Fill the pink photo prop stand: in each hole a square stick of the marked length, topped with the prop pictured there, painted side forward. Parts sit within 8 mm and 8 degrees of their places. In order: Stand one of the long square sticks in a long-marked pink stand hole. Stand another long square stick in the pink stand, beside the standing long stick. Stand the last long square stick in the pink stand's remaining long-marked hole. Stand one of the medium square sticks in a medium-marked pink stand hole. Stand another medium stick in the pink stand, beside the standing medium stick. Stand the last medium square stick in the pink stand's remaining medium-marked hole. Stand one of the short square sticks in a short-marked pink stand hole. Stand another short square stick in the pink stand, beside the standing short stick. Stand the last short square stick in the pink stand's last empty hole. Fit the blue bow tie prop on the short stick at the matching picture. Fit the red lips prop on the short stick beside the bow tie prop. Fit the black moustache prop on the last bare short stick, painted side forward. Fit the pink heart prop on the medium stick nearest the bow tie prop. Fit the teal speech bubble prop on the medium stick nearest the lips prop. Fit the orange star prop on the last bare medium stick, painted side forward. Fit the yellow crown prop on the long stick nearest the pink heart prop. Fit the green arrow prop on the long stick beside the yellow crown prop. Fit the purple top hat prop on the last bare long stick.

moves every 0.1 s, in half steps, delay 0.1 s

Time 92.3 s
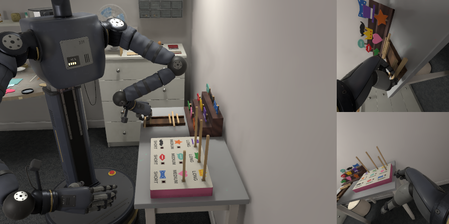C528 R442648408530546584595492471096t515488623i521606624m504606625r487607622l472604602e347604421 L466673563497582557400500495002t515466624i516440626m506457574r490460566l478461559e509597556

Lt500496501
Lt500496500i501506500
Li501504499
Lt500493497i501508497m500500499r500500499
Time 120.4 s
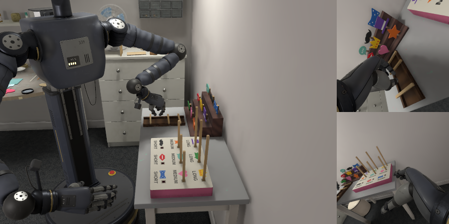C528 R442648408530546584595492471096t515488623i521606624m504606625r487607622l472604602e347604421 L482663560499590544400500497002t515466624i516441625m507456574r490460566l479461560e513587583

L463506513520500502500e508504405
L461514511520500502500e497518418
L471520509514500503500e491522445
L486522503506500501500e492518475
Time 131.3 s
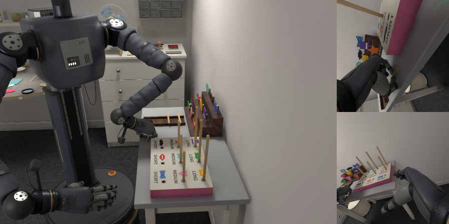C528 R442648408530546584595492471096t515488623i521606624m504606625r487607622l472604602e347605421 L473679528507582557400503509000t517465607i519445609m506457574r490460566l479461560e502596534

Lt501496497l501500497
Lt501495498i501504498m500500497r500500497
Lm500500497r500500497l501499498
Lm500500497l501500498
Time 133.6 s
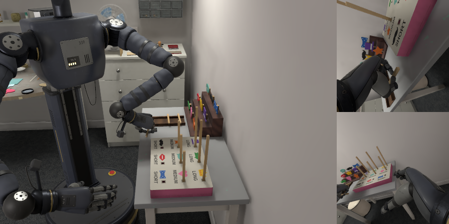C528 R442648408530546584595492471096t515488623i521606624m504606625r487607622l472604602e347605421 L472671526507583555400503509000t518465606i519445608m506455562r490457556l478458551e504591535

L482464449478498500500e495460462
L477456436472498500500e495458462
L476452428466498499500e496470472
L482452425464498499500e496476480
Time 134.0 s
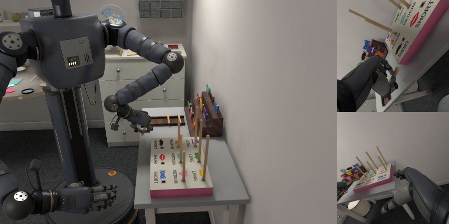C528 R442648408530546584595492471096t515488623i521606624m504606625r487607622l472604602e347604421 L468663514507592539400504507000t518465606i519445608m506455562r490457556l478458551e504585529

L492456426464498501500e499474486
L502462428464498501500e503472494
L512468429464496499500e506476499
L522474432464496499500e511478507
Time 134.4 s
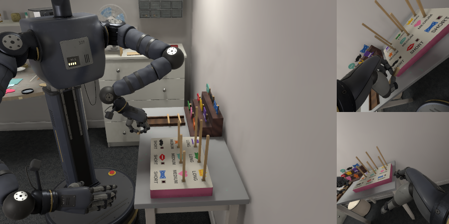C528 R442648408530546584595492471096t515488623i521606624m504606625r487607622l472604602e347604421 L468654494507599510400506503000t518465606i519445608m506455562r490457556l478458551e504578526

L532478433464498501500e513476513
L543484434466498501500e516492525
L549488434464498499500
L551492438464498499500
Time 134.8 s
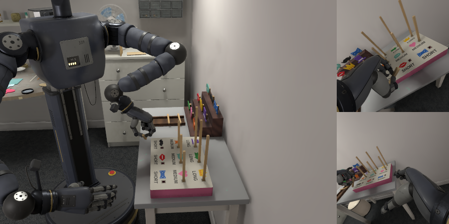C528 R442648408530546584595492471096t515488623i521606624m504606625r487607622l472604602e347605421 L476650478507598483400507499000t518465606i519445608m506455562r490457556l478458551e507576530

L549492438464498499500
L543496436464498499500
L537498437464498499500e506530526
L531500439464498501500e501552530
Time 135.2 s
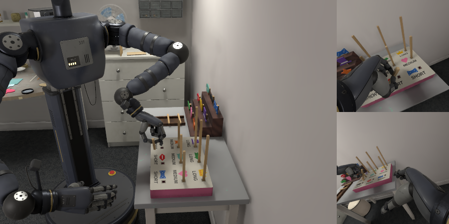C528 R442648408530546584595492471096t515488623i521606624m504606625r487607622l472604602e347605421 L486648463507590458400506496000t518465606i519445608m506455562r490457556l478458551e509578535

L525502442462498501500e494562529
L519504440462498499500e486568523
L517504440464498499500e479570518
L515506441464498499500e473570514
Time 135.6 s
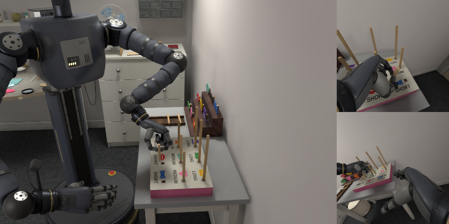C528 R442648408530546584595492471096t515488623i521606624m504606625r487607622l472604602e347605421 L490648450508578437400505493000t518465606i519445608m506455562r490457556l478458551e508589539

L511508445466498499500e469568511
L508512455472498500500e466560507
L507518465478498500500e468552505
L504524480486498499500e474540504
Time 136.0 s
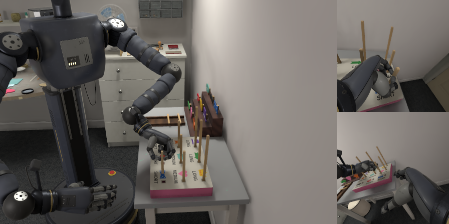C528 R442648408530546584595492471096t515488623i521606624m504606625r487607622l472604602e347605421 L494649438510560421401503491000t518465606i519445608m506455562r490457556l478458551e500605542

L499526492e482528504
L500514498498500500500e490514505
Lt499496499i501505497
hold
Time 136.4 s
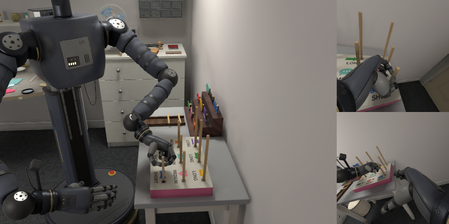C528 R442648408530546584595492471096t515488623i521606624m504606625r487607622l472604602e347604421 L494653436510558419401503490000t517465606i519445608m506455562r490457556l478458551e497608542

L500502502
hold
hold
hold
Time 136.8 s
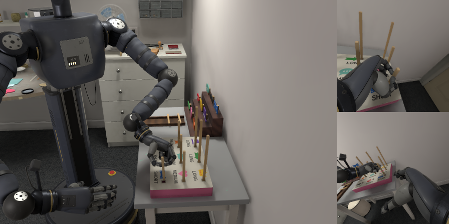C528 R442648408530546584595492471096t515488623i521606624m504606625r487607622l472604602e347605421 L494653437510558419401503490000t516465606i519445608m506455562r490457556l478458551e497609542

L500504500498496504500
L500512500497494506500e486520501
L500518498e482526505
L498520500498498502500e484520505
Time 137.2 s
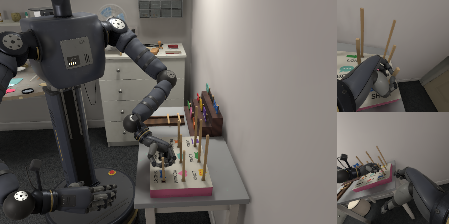C528 R442648408530546584595492471096t515488623i521606624m504606625r487607622l472604602e347605421 L494655436510557419401500487000t516465606i519445608m506455562r490457556l478458551e495612543

L500512500e490510503
L500504500500500500500
hold
hold
hold
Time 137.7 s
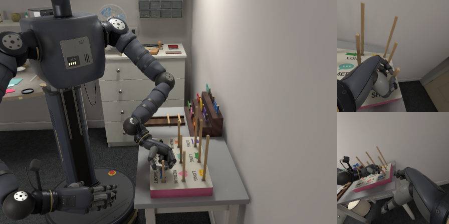C528 R442648408530546584595492471096t515488623i521606624m504606625r487607622l472604602e347604421 L494657436511557418401500487000t516465606i519445608m506455562r490457556l478458551e494613543

L500510500500498502500
L500522500t501496498e486518503
L500526500500498504500e480524506
L498524500e482520504
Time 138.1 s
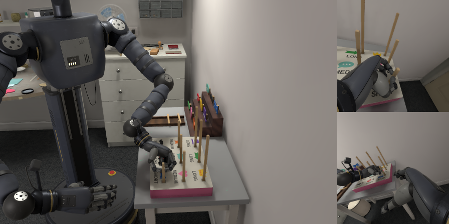C528 R442648408529546584595492471096t515488623i521606624m504606625r487607622l472604602e347605421 L494660436511557419401498486000t516465606i519445608m506455562r490457556l478458551e493615543

L498514500500498502500e490510501
Le496504500
hold
L500500500
Lt501497499i501504498
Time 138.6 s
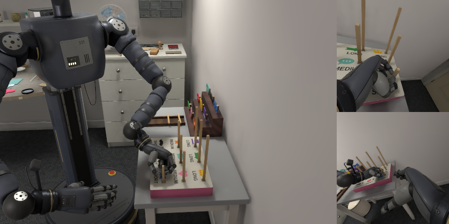C528 R442648408530546584595492471096t515488623i521606624m504606625r487607622l472604602e347605421 L494663436511557419401497485000t517465606i519445608m506455562r490457556l478458551e490617544

Lt500499499i500501499
Lt500501500i500499500
Lt500502500i500498500
Lt500504500i500497500
Lt500505500i499496500
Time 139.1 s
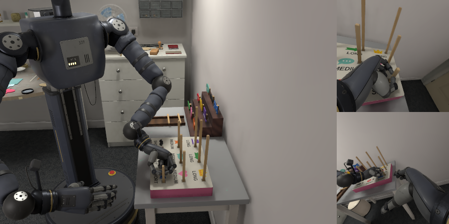C528 R442648408530546584595492471096t515488623i521606624m504606625r487607622l472604602e347605421 L494663436511557419401497485002t517466606i519444608m506455562r490457556l478458551e490617544

Lt500503500i499494499m500501505r500502503l500501504
Lt501500500m500502507l500501503
L500498502m500501508r500502507l501502506
L499494508m500500506r500500504l500501503
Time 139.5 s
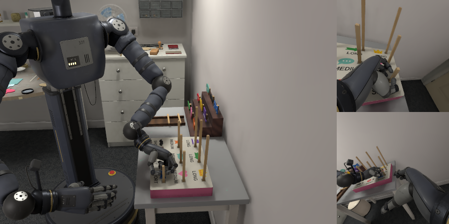C528 R442648408530546584595492471096t515488623i521606624m504606625r487607622l472604602e347605421 L494662436511557419401497485007t517469606i518437607m506456569r490459560l478460554e490617544

L497488516t500499500m500500505r500500503e500510520
L495478531502500500500m500500502r500500502l500500502e495520541
L494470547504500500500t500505500i500496500m500500502r500500502e494522553
L490470553512500501500t499512501i499487500r500500502e506508546
